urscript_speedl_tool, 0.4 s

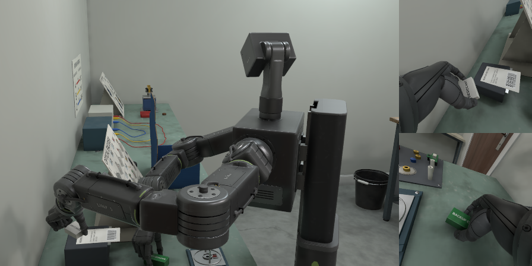R -109 642 1006, 26 96 -10, -36 0 -93, 27, tips 13 12 104, 13 67 105, 5 36 63, -8 34 56, -18 33 50. L -293 495 908, 19 93 32, 87 0 -50, 29, tips 13 -10 104, 13 -65 105, 5 -38 52, -9 -35 47, -18 -35 43. Base. Camera 655, 1 26 96, 100 -2 0

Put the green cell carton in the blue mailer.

speedl(in_tool([0.000, 0.000, 0.000, 0.00, 0.00, 0.00]), a=5) # right
rq_move(202) # right
set_thumb([0.000, 0.019, 0.000]) # right
set_index([0.000, -0.021, 0.000]) # right
set_middle([0.000, 0.000, 0.000]) # right
set_ring([0.000, 0.000, 0.000]) # right
set_little([0.000, 0.000, 0.000]) # right
speedl(in_tool([0.000, 0.000, 0.000, 0.00, 0.00, 0.00]), a=5) # left
rq_move(211) # left
set_thumb([0.000, 0.000, 0.000]) # left
set_index([0.000, 0.000, 0.000]) # left
set_middle([0.000, 0.000, 0.000]) # left
set_ring([0.000, 0.000, 0.000]) # left
set_little([0.000, 0.000, 0.000]) # left
set_base([0.000, 0.000, 0.000])
